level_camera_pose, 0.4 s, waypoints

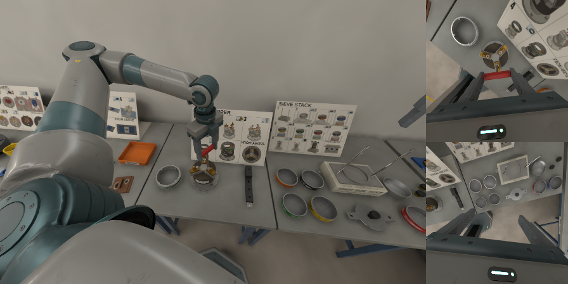R 516 208 233, 0 100 0, 87 0 -49, 128. L -24 444 371, 0 100 0, 69 0 72, 74. Base. Camera 682, 0 72 69, 100 0 0
R629552308500600500587500451128 L494611343500600500569500572074 B500500500

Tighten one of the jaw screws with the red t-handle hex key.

L494611343500600500569500572064
